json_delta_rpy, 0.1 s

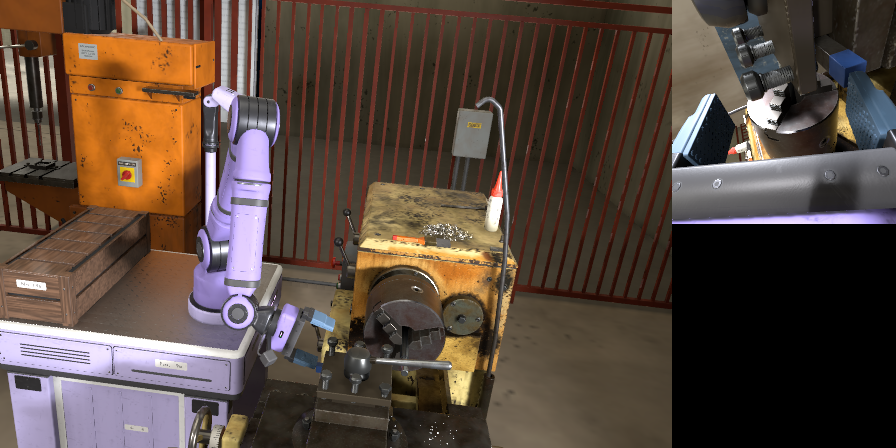R 559 -445 1116, 95 0 -30, -30 0 -95, 94. Camera 652 -1535 1810, -7 93 -35, 99 10 8

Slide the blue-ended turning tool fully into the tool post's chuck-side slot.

{"arm": {"position": {"x": 7.9, "y": 0.4, "z": -0.2}, "rotation": {"roll": 0.1, "pitch": -2.1, "yaw": -0.2}}}
